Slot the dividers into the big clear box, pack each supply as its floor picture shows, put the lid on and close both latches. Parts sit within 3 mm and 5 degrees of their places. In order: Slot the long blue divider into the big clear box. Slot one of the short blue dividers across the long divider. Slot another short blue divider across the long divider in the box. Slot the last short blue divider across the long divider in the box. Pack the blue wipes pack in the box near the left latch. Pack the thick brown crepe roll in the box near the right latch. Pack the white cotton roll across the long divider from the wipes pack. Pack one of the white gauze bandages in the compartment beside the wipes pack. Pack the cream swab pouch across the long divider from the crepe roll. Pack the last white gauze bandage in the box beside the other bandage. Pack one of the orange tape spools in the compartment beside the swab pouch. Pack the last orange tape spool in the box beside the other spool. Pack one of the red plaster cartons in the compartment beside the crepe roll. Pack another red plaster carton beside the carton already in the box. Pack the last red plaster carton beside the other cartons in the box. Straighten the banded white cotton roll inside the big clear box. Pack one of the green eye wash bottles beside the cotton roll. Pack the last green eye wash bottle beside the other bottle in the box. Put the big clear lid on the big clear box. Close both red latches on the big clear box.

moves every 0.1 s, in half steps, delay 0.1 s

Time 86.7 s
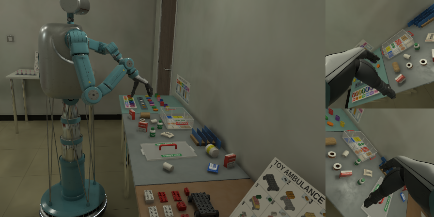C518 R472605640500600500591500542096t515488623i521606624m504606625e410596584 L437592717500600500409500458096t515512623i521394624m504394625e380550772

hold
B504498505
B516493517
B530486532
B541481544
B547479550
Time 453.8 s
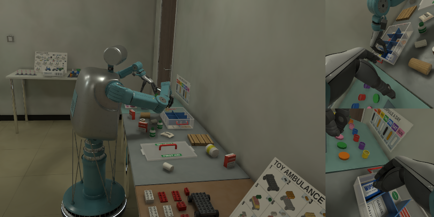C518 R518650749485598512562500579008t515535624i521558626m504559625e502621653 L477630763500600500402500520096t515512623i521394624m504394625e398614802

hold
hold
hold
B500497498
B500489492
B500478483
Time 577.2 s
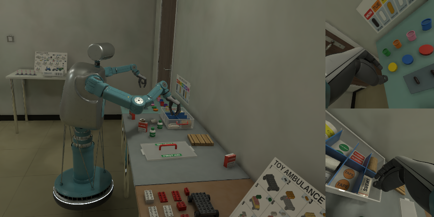C518 R529653698500600495600500494008t515536625i522558626m504559625e465625643 L456650898500600500409500459012t515472624i515434626m506457574e376610847

R501554503
R500562500
R500558500
R498546499
R500532500
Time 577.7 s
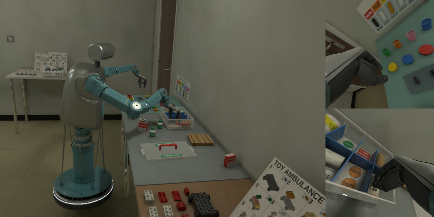C518 R530667699500600500600500495008t515536625i522558626m504559625e462632642 L456650898500600500409500459012t515472624i515434626m506457574e376610847

R500516500
hold
R499502496500502500500t500499500i499500500
R499502489500504500500
Rm500500501e502494494
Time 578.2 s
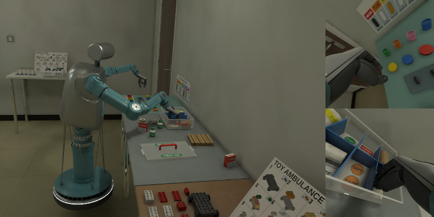C518 R529670699500600500600500494008t515536624i521558625m504559625e461633641 L456650898500600500409500459012t515472624i515434626m506457574e376610847

R501498496
R500482500
R500464500t499500500m499500500
R502436501
R500418500
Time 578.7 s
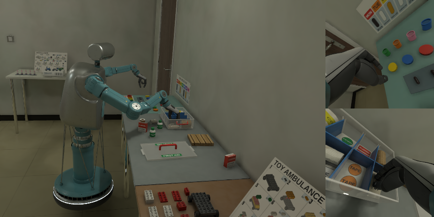C518 R530662698500600500600500493008t515535624i521558625m504559626e463630641 L456650898500600500409500459012t515472624i515434626m506457574e376610847

R499426502
R499446502m501500500
R500472500499500502500t501500500
hold
hold
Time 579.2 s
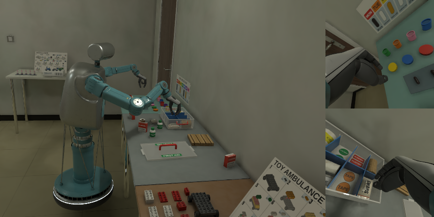C518 R529650698500600500600500493008t515535624i521558625m504558626e465624642 L456650898500600500409500459012t515472624i515434626m506457574e376610847

R500500500
hold
Rt499495501i500507502m500497497
Rt499481503i499523503m500487485
Rt500468502i497532502m501483466
Rt501460497i496536497m502489457
Rt501470496i496526495m501499466
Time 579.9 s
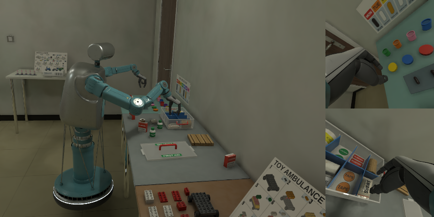C518 R529650698500600500600500493045t515506627i518591628m506541592e465624642 L456650898500600500409500459012t515472624i515434626m506457574e376610847

Rt500482496i497515496
hold
hold
hold
R504500501500498500500t500505501i500495501
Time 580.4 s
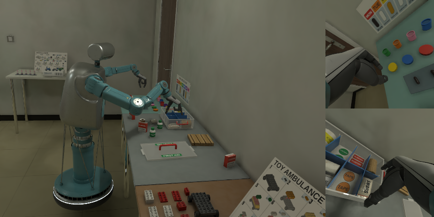C518 R529650698500600500600500493072t515488623i515606624m506544575e465624642 L456650898500600500409500459012t515472624i515434626m506457574e376610847

R510502501500496500500t500511502i500488502
R514502503500494500500t500516501i500484501
R516502503500494500500t500513500i500486500
R518502504500492500500t500510500i500488500
R522504503501492498500t500510500i500488500
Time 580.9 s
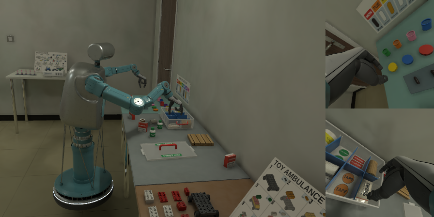C518 R533651698499600500600500499044t515506624i515586625m506544575e466624643 L456650898500600500409500459012t515472624i515434626m506457574e376610847

R524504504501490498500t500513500i500487500
R526504504500490500500t500511500i500488500
R526504504500490500500t500510500i500495500
R526504504500488500500t500508500i500495500
R526504504500488500500t500500499m500500499
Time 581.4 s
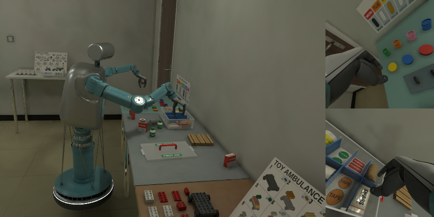C518 R540652699500600500600500508022t515521625i516572625m506544575e467622646 L456650898500600500409500459012t515472624i515434626m506457574e376610847

R526504504501490498500t501504499i501490499m500500497
R527504503501490498500t500499500i499500500m500499500
R527504503500488500500t500505499i500497499m500499500
R526504504500488500500t500500501i499503500m500500502
R523504506500490500500t500502500i500499500
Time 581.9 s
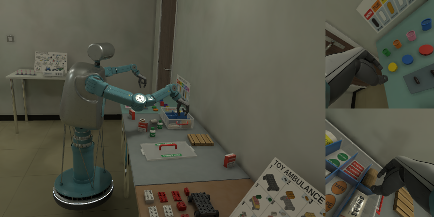C518 R547653700500600500598500518016t515524624i516567625m506543574e468619650 L456650898500600500409500459012t515472624i515434626m506457574e376610847

R520504504500492500500t500505499i500495499m500500499
R518502502501494498500t500501500i500501500m501500500
R515502501501494498500m500500501
R512502502500494500500m500500501
R509502503500496500500
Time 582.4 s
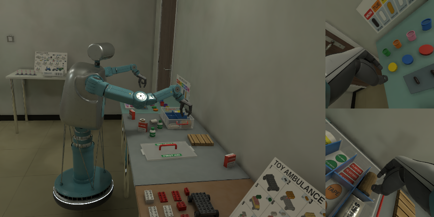C518 R552654701500600500597500525016t515525624i516568625m506543575e469617654 L456650898500600500409500459012t515472624i515434626m506457574e376610847

R508502503500498500500
R504500501
hold
hold
hold
R499522497
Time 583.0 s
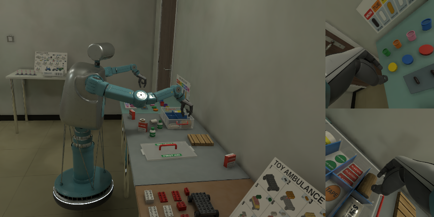C518 R552654702500600500597500526016t515525624i516569625m506543575e469616655 L456650898500600500409500459012t515472624i515434626m506457574e376610847

R499542497
R498544499
R499530502
R500516500
hold
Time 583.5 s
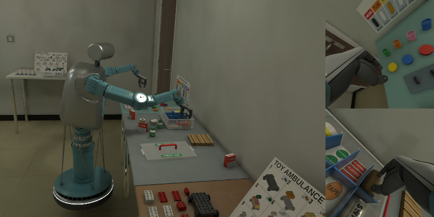C518 R552662701500600500597500526016t515525624i516568625m506543575e468620656 L456650898500600500409500459012t515472624i515434626m506457574e376610847

R504502501500506500500i499501501
R509502503500512500500
R508502503500510500500
R502502501
R492502497i500501500e499502483
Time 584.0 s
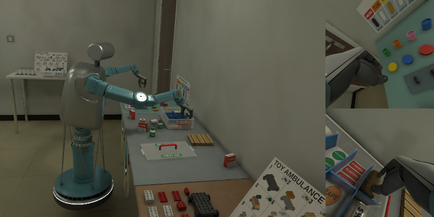C518 R553662702500600500598500520017t515524624i515569626m506543574e468619658 L456650898500600500409500459012t515472624i515434626m506457574e376610847

R485502495
R487502496
R494502498
R498490499t500499500
R500478500i500499499
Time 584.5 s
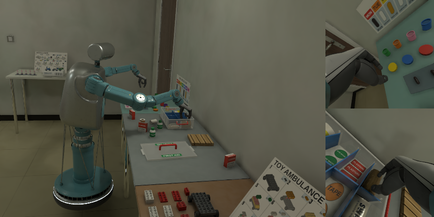C518 R551661701500600500598500520017t515525624i515571626m506543574e468620654 L456650898500600500409500459012t515472624i515434626m506457574e376610847

R500460500
R500450500i500499500
R500452500
R500466500
R502482501
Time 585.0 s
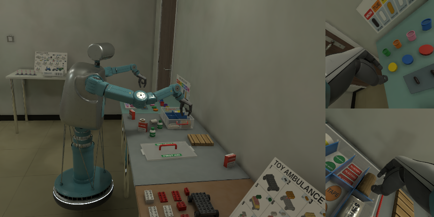C518 R551651701500600500598500520017t515524624i515569626m506543574e469616653 L456650898500600500409500459012t515472624i515434626m506457574e376610847

R500494500
R500500500
hold
R497500501t500498500i500503500
R478498503498496499500t500492500i500508500
R454498506497490497500t500487500i500513500
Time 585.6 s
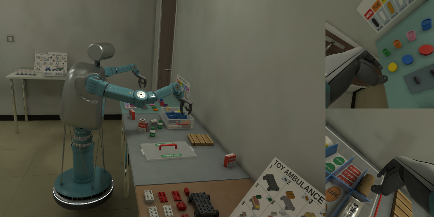C518 R550650701500600500598500520019t515523624i515571626m506543574e469616652 L456650898500600500409500459012t515472624i515434626m506457574e376610847

R427498509495482496500t500486500i500514500
R410498512492478497500
R401498513491476497500e484520446
R398500514491474497500
R396502514492474497500
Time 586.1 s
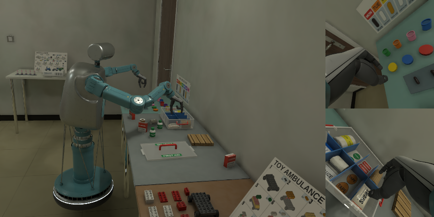C518 R526649704506600493592497540042t515508624i515586626m506543574e465623638 L456650898500600500409500459012t515472624i515434626m506457574e376610847

R396506514492474499500
R398510514490476499500
R400516515491476497500
R404526514491476497500
R416532512492476497500
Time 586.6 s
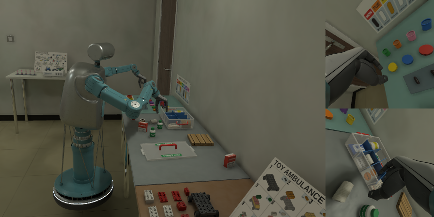C518 R502652707511599488582498558042t515508624i515586626m506543574e460628631 L456650898500600500409500459012t515472624i515434626m506457574e376610847

R442536508494482500500e489512488
R471534505496488501500
R489520503
R497508501500498500500
R500500500
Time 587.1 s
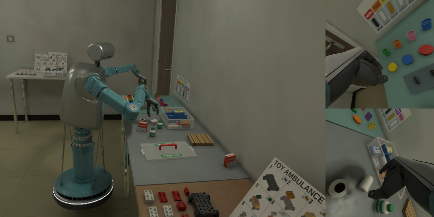C518 R492659709514598485574499567042t515508624i515586626m506543574e459631629 L456650898500600500409500459012t515472624i515434626m506457574e376610847

hold
R500502500
R503518499
R505536497498500499500
R504542499
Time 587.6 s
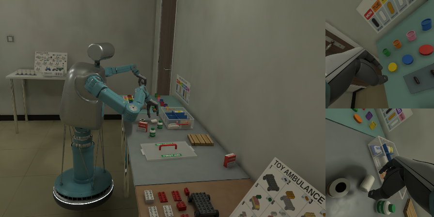C518 R492663708514598485574500567042t515508624i515586626m506543574e457632629 L456650898500600500409500459012t515472624i515434626m506457574e376610847

R502538501
R500530500
R500524500
R500514500
hold
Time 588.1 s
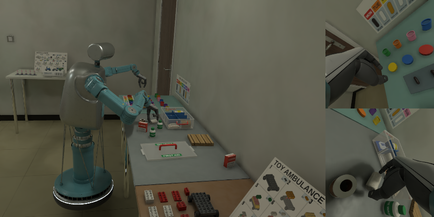C518 R492670708515598485574500567042t515508624i515586626m506543574e455636628 L456650898500600500409500459012t515472624i515434626m506457574e376610847

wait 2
Rt500506500i500495500
Ri500491500
Ri500496500
Rt500504500i500495500
hold
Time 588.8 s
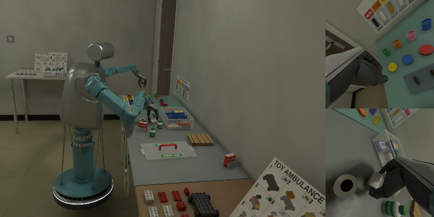C518 R492670708514598484574500567033t515513624i515580626m506543574e455636628 L456650898500600500409500459012t515472624i515434626m506457574e376610847

Rt501503500
Rt501503500i500496500m500500499
Rt501505499i501494499m500500497
Rt500505499i500493499
Rm500500497
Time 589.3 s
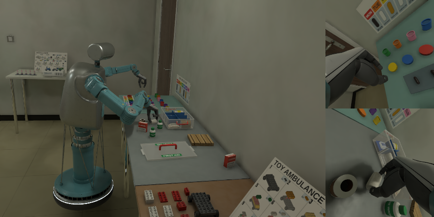C518 R492670708514598484574500567025t516518624i516574625m506543572e455636628 L456650898500600500409500459012t515472624i515434626m506457574e376610847

R500492500499498502500t500502500i500497500m500500497
R500478500499492502500i500499500
R505464504500484500500m500500499
R510456508501474498500m500500501
R515456511500468500500t500501500
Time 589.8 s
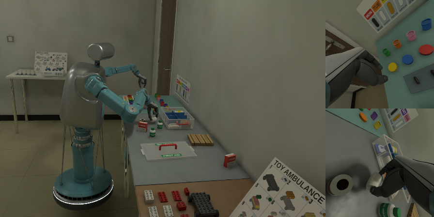C518 R493664709516598486566500575024t515518624i515573625m506543569e457632627 L456650898500600500409500459012t515472624i515434626m506457574e376610847

R520458515499464502500m500500502
R525460521502464501500i500499500
R528464524502466501500m500500502
R530468525500466500500t500501500
R532470525500464500500i500499500
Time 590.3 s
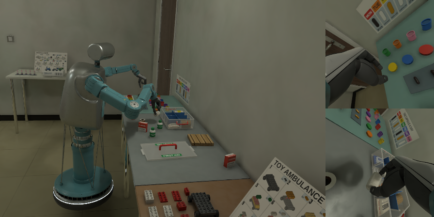C518 R500653715519598492539500592025t515518624i515573625m506543572e462625630 L456650898500600500409500459012t515472624i515434626m506457574e376610847

R533474526500464500500
R535476529500466500500
R535480529500466500500t500501500i500499500
R535482529501464498500m500500501
R537484529501464498500
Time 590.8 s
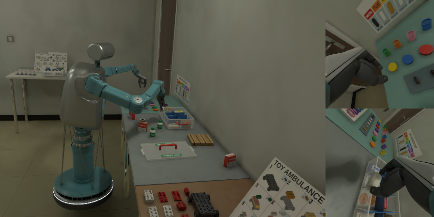C518 R509647723520598498507500600025t515518624i515574625m506543572e466620640 L456650898500600500409500459012t515472624i515434626m506457574e376610847

R539488530500466500500
R535496529500468500500
R528506524501472498500
R516510514501480498500
R509506505
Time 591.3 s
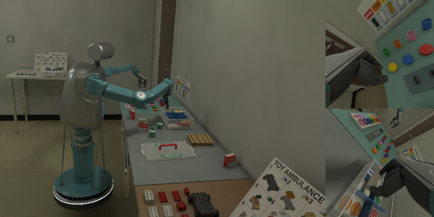C518 R517647729520598504480500598025t515518624i515574625m506543573e469616653 L456650898500600500409500459012t515472624i515434626m506457574e376610847

R502502501
R500500500500500500500
hold
hold
R500514500
R500530500
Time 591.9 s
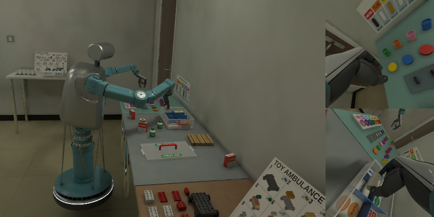C518 R517648729520598505479500598025t515518624i515574625m506543573e469616654 L456650898500600500409500459012t515472624i515434626m506457574e376610847

R502540501
R502540501e498512499
R500536500
R501528498
R500524500
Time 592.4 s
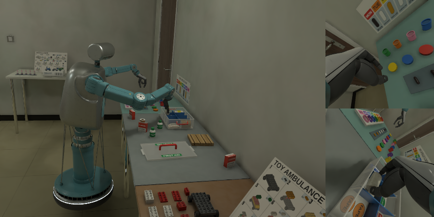C518 R517658730520598505479500598025t515518624i515574625m506543573e468620653 L456650898500600500409500459012t515472624i515434626m506457574e376610847

R500518500
R498510499
hold
R500500500
hold
Ri500499500
Rt500499500i500501500
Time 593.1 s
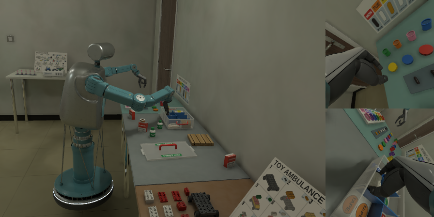C518 R517660729520598505479500598025t515518624i515574626m506543573e467621653 L456650898500600500409500459012t515472624i515434626m506457574e376610847

Rt500496500i500505500m500500501
Rt500494500i500508500
Rt500494500i500507500
Rt500497500
hold
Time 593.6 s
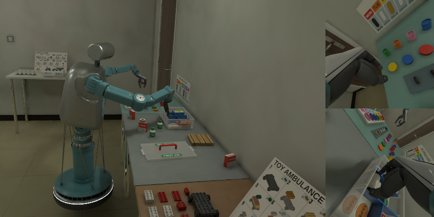C518 R517660729520598505479500598036t515512624i515582626m506543574e467621653 L456650898500600500409500459012t515472624i515434626m506457574e376610847

hold
R500498500
R500490500
R500480500
R500466500
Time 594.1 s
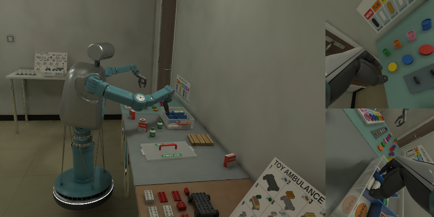C518 R517658729520598505479500598036t515512624i515582626m506543574e468620653 L456650898500600500409500459012t515472624i515434626m506457574e376610847

R500460500
R500462500
R500472500
R500484500
hold
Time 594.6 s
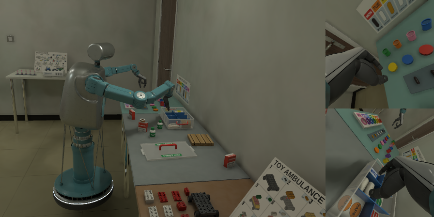C518 R517650729520598505479500598036t515512624i515582626m506543574e469617653 L456650898500600500409500459012t515472624i515434626m506457574e376610847

hold
hold
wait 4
R504502501t500506500i500495500
R506504502
R507504504t500506500i500495500
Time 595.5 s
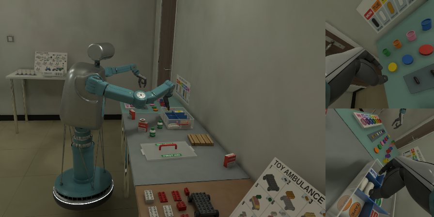C518 R518650730520598505479500598032t515514624i515580626m506543574e469617654 L456650898500600500409500459012t515472624i515434626m506457574e376610847

R508504503497502501500t500504500i500495500
R508506503t500503500i500494500
R508508503t500503500i500494500
R507510504t500503500i500494500
R508510503500502500500t500504500i500494500
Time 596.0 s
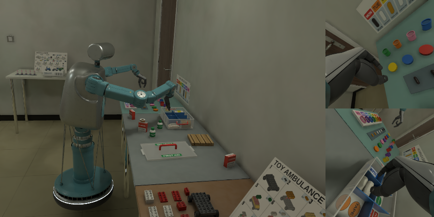C518 R520652730519598503480501598022t515520624i515572626m506543574e469616657 L456650898500600500409500459012t515472624i515434626m506457574e376610847

R504508501t500504500i500494500
R502506501t500504500i500494500
R502504501499500502500t500504500i500494500
R502504501t500504500i501493500
Rt500504500i501493500
